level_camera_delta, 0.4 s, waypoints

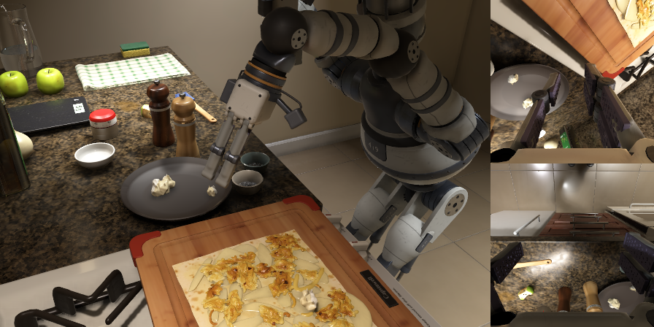R 74 353 1049, 0 100 0, 40 0 -92, 120. L -39 393 623, -41 89 -19, -33 -34 -88, 32. Camera 529, -1 52 85, 100 1 0

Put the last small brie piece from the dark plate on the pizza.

L475546593499541476503
